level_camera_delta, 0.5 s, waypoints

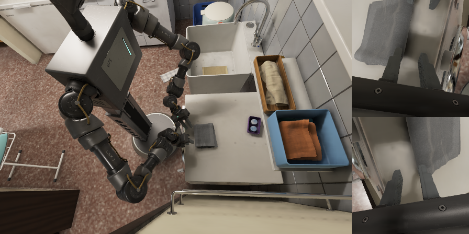R -34 997 256, 56 83 3, 83 -56 4, 28. L -39 995 360, 49 68 -55, -83 56 -4, 28. Base. Camera 1042, -11 91 40, 99 12 0

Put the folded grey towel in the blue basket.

R491451500 L492450500 B500500500
